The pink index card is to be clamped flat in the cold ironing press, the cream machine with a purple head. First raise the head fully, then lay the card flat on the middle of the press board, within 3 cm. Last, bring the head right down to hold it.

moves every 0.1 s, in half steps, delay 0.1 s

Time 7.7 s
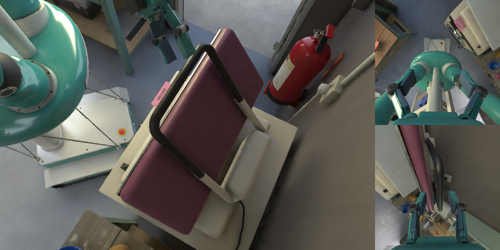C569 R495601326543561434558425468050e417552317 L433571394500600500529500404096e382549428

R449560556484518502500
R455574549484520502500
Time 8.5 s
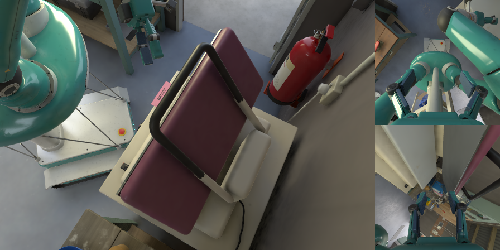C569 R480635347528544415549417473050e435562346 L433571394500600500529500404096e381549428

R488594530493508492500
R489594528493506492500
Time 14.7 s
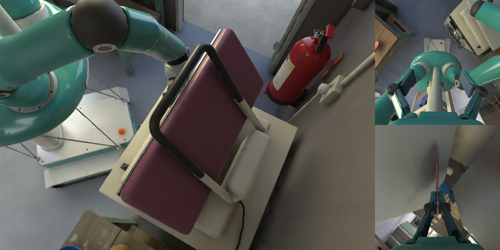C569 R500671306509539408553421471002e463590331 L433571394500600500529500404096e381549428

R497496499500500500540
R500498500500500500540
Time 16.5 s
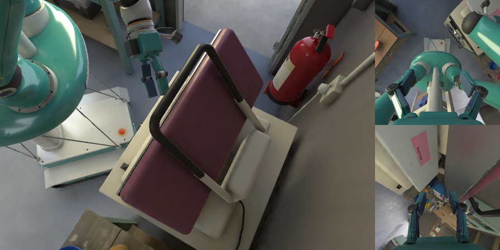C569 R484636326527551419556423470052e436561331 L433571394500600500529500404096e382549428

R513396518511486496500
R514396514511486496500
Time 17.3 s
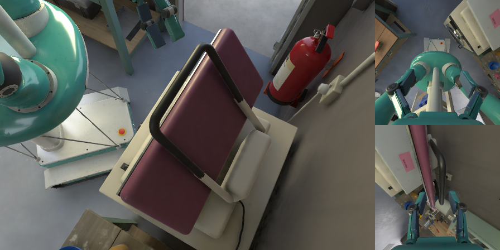C569 R493597329544563436559426468052e415551318 L433571394500600500529500404096e382549428

R542536448
R529538459
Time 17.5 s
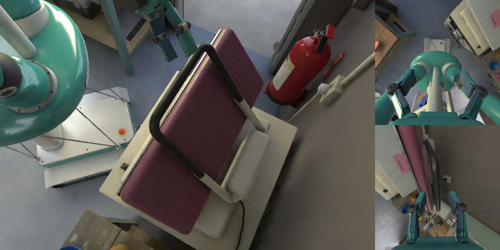C569 R499600323545564437559426468052e416552316 L434571394500600500529500404096e381549428

R521530471
R513520482
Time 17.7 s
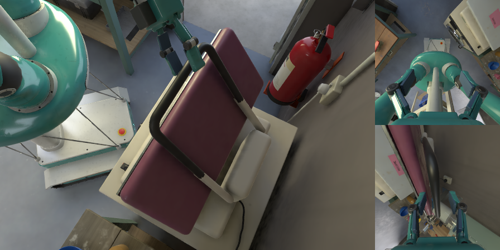C569 R501604319545563437559426468052e417553315 L433571394500600500529500404096e381549428

R503508492
hold
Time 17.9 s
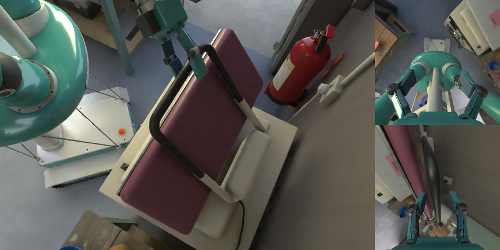C569 R503606317545563437559426468052e418553315 L433571394500600500529500404096e381549428

hold
R500498500500500500460
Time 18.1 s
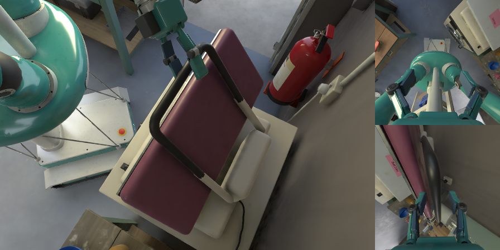C569 R502606317545563437559426468052e418553314 L433571394500600500529500404096e381549428

R500498500500500500460
R500498500500500500460
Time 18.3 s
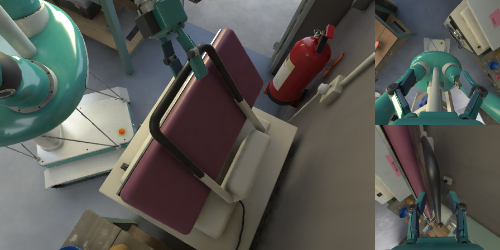C569 R503606317545563437559426468049e418553314 L433571394500600500529500404096e381549428

R497498499500500500460
R497498499500500500467
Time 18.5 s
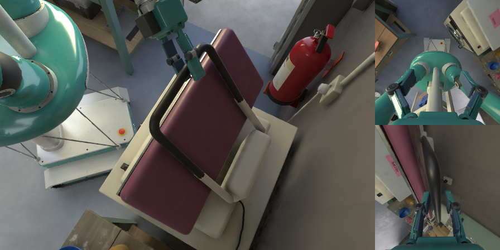C569 R503606317545563437559426468026e418553314 L433571394500600500529500404096e381549428

hold
hold
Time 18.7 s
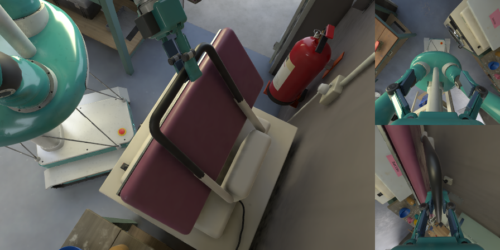C569 R502606317545563437559426468018e418553314 L433571394500600500529500404096e382549428

R491504504
R475522514
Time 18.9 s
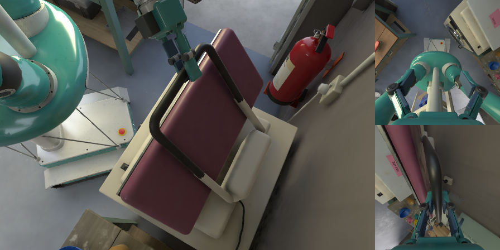C569 R502606317545563437559426468018e418553314 L433571394500600500529500404096e382549428

R454546526500500500500
R440566534
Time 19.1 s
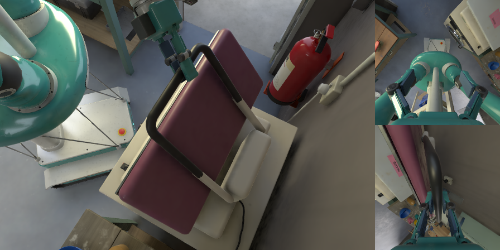C569 R499609319546562436558425469018e417553314 L434571394500600500529500404096e382549428

R440578534
R444584532
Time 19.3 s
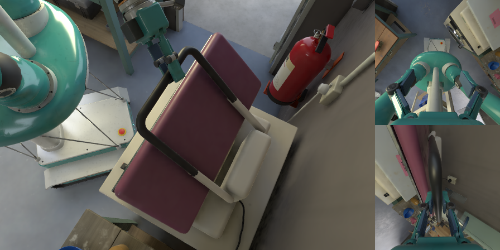C569 R493616322547561436557424469018e416552315 L433571394500600500529500404096e382549428

R449590528
R454592526
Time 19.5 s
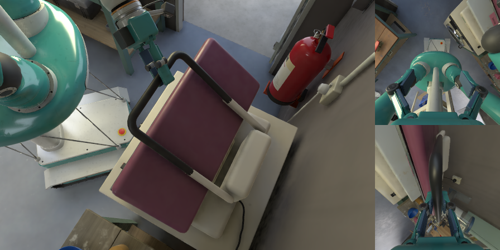C569 R487625325547561436558424469018e418552317 L433571394500600500529500404096e381549428

R460596524
R465598522
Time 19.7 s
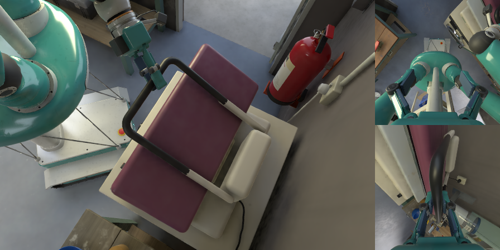C569 R484633327547561436557424469018e421553320 L433571394500600500529500404096e381549428

R470594518
R478586515
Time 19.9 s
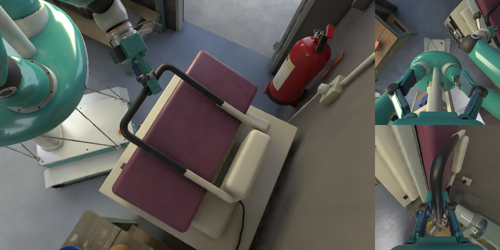C569 R479645329547561436558424469018e426555325 L433571394500600500529500404096e381549428

R485574510
R488562509
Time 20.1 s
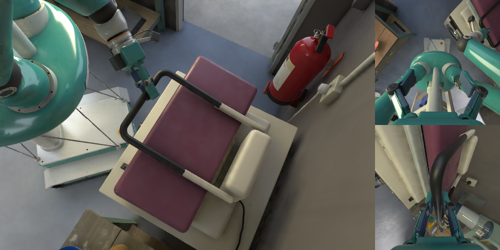C569 R478652330546561436558424469018e432558329 L433571394500600500529500404096e381549428

R492552507
R495542504
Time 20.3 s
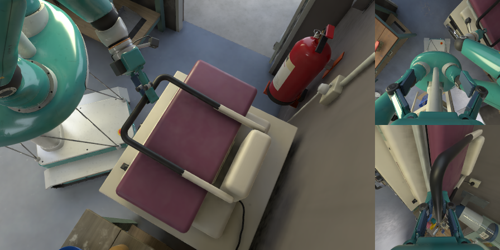C569 R477660331546562436558425469018e436561333 L433571394500600500529500404096e381549428

R497524503
R497510503
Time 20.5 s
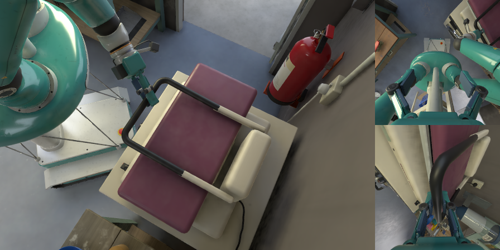C569 R476663331546562436558425469018e440564335 L433571394500600500529500404096e381549428

hold
hold
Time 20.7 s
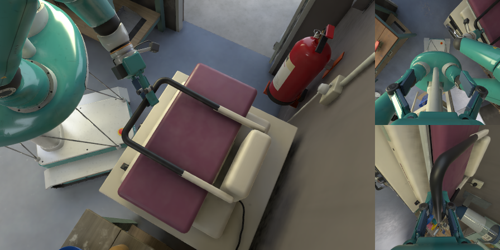C569 R476663331546562436558425469018e440564336 L433571394500600500529500404096e381549428

R497508503503500503540
R497508503503500503540
R497508503503500503540
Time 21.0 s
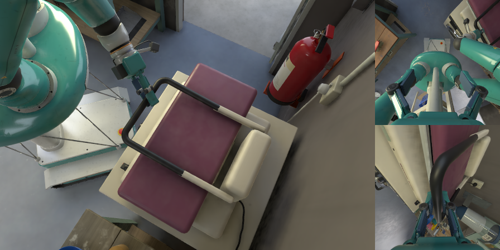C569 R476663331546562436558425469018e440564336 L433571394500600500529500404096e381549428

R500504500501500502540
R500498500500500500535
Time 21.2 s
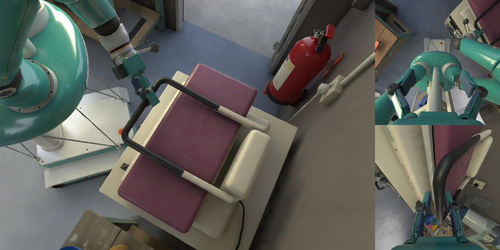C569 R476665331545563437559426468035e441564336 L433571394500600500529500404096e381549428

hold
hold
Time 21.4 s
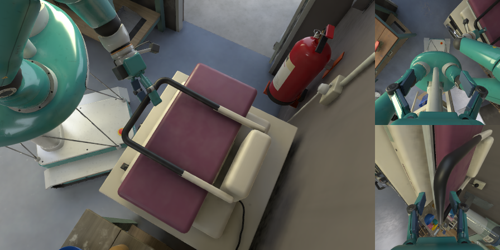C569 R476665331545563437559426469061e441564336 L433571394500600500529500404096e382549428

hold
R497494503
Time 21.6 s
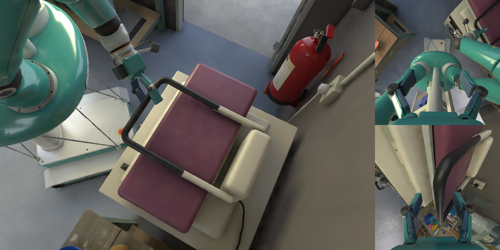C569 R476665331545563437559426468070e441564336 L433571394500600500529500404096e382549428

R487476516
R475456531
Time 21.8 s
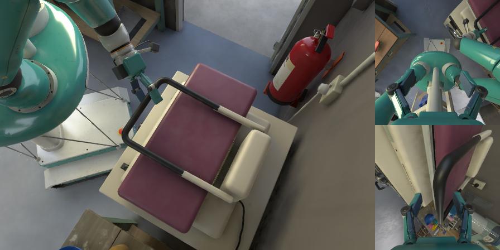C569 R476664332545563437559426468070e441564336 L434571394500600500529500404096e382549428

R465444548
R459442556
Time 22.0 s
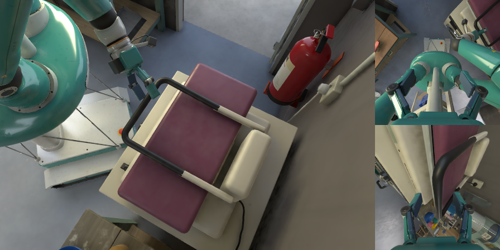C569 R473660335545563437559426469070e436561337 L434571394500600500529500404096e382549428

R464448550
R473460536
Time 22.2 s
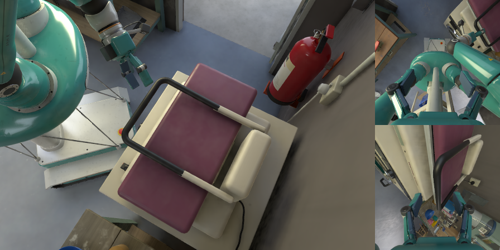C569 R469654341546563437559426469070e431558339 L433571394500600500529500404096e382549428

R486478518
hold
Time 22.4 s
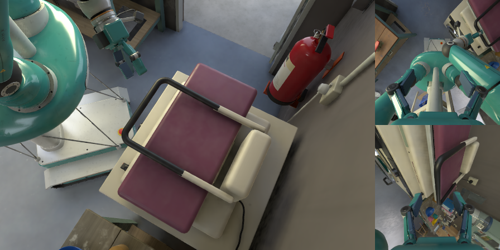C569 R466649346546563437559426469070e427556340 L433571394500600500529500404096e382549428

hold
hold
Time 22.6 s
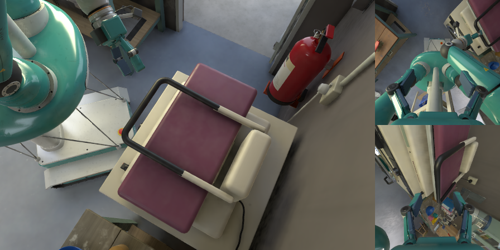C569 R465648346545563437559426468070e426555340 L433571394500600500529500404096e382549428

hold
hold
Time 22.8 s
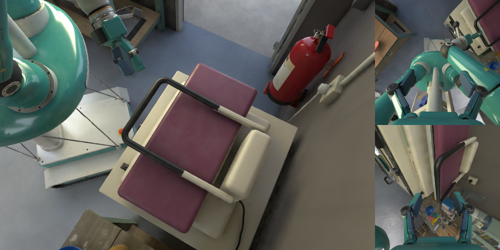C569 R465649346545563437559426468070e426556340 L433571394500600500529500404096e382549428

hold
hold
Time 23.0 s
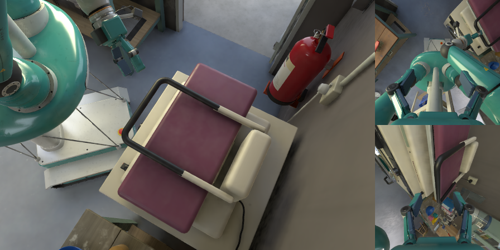C569 R465649346545563437559426468070e426556340 L433571394500600500529500404096e382549428

hold
hold
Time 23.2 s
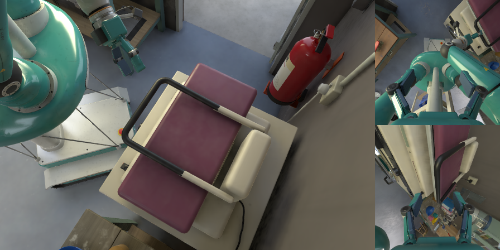C569 R465649346545563437559426468070e426556340 L433571394500600500529500404096e381549428

hold
hold
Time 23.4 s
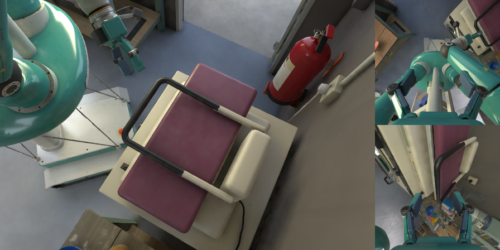C569 R465649346545563437559426468070e426556340 L433571394500600500529500404096e381549428

done
